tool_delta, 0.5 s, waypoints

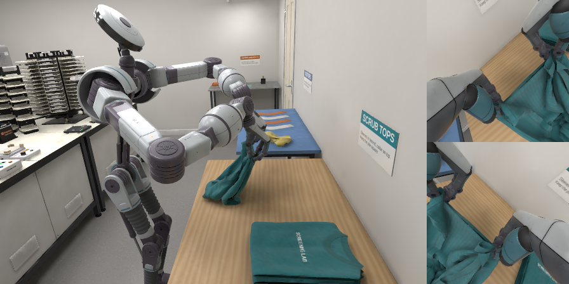R 150 525 1192, -27 96 -2, 96 27 10, 0, tips 22 45 153, 31 64 155, 6 62 153. L 170 523 1404, -25 96 8, -91 -26 31, 0, tips 22 -46 153, 29 -66 155, 6 -63 153. Base. Camera 763, -2 35 94, 100 7 0

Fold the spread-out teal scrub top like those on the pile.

R488560534501500500500t503536484i498473487m501492495 L489440534497500500501t504465484i499525488m501509495 B500500500
